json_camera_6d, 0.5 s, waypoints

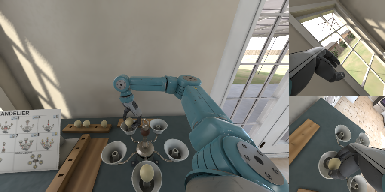R -80 137 523, -41 78 47, 88 47 -1, 39, tips 15 19 124, 21 73 126, 4 73 125. L -621 -49 -276, -47 60 65, 67 72 -19, 30, tips 16 -24 124, 21 -69 125, 4 -69 125. Base. Head -54 25. Camera 539, 0 -91 -42
{"right": {"position": [-0.080, 0.137, 0.523], "rotation": [0.235, -0.410, 0.881, 0.881, 0.473, -0.015], "gripper": 0.039, "thumb": [0.015, 0.019, 0.124], "index": [0.021, 0.073, 0.126], "middle": [0.004, 0.073, 0.125]}, "left": {"position": [-0.621, -0.049, -0.276], "rotation": [0.579, -0.347, 0.738, 0.669, 0.719, -0.187], "gripper": 0.030, "thumb": [0.016, -0.024, 0.124], "index": [0.021, -0.069, 0.125], "middle": [0.004, -0.069, 0.125]}, "base": [0.000, 0.000, 0.000], "head": [-0.951, 0.436]}

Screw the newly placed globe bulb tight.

{"right": {"position": [-0.081, 0.138, 0.521], "rotation": [0.861, -0.216, 0.461, 0.461, 0.713, -0.528], "gripper": 0.021, "thumb": [0.017, 0.036, 0.121], "index": [0.020, 0.062, 0.124], "middle": [0.004, 0.069, 0.124]}, "left": {"position": [-0.621, -0.049, -0.276], "rotation": [0.579, -0.347, 0.738, 0.669, 0.719, -0.187], "gripper": 0.030, "thumb": [0.016, -0.025, 0.124], "index": [0.021, -0.069, 0.125], "middle": [0.004, -0.069, 0.125]}, "base": [0.000, 0.000, 0.000], "head": [-0.950, 0.436]}
